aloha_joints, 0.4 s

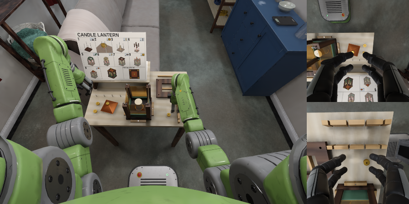R joints -8 1 38 55 140 117 -31, 523 -139 878, 0 -2 -100, -100 1 0, 56, tips 18 -36 146, 18 36 147, -18 36 146, -18 -36 146. L joints 20 -9 88 37 114 154 1, 493 348 1098, 0 0 -100, 5 100 0, 21, tips 18 19 147, 18 -18 146, -18 -19 147, -18 19 147. Torso joints 829. Base. Camera 101 1 1659, 50 0 -87, 0 -100 0
[0.348, -0.162, 1.538, 0.639, 1.994, 2.693, 0.026, 0.17, 0.018, 0.019, 0.147, 0.018, -0.018, 0.146, -0.018, -0.019, 0.147, -0.018, 0.019, 0.147, -0.141, 0.018, 0.670, 0.968, 2.444, 2.035, -0.535, 0.45, 0.018, -0.036, 0.146, 0.018, 0.036, 0.147, -0.018, 0.036, 0.146, -0.018, -0.036, 0.146, 0.829, 0.000, 0.000, 0.000]

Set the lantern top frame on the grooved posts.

[0.346, -0.128, 1.506, 0.628, 2.000, 2.685, 0.035, 0.17, 0.018, 0.019, 0.146, 0.018, -0.018, 0.146, -0.018, -0.019, 0.147, -0.018, 0.019, 0.147, -0.142, 0.044, 0.654, 0.947, 2.450, 2.024, -0.531, 0.45, 0.018, -0.036, 0.146, 0.018, 0.036, 0.147, -0.018, 0.036, 0.146, -0.018, -0.036, 0.146, 0.829, 0.017, 0.005, 0.000]
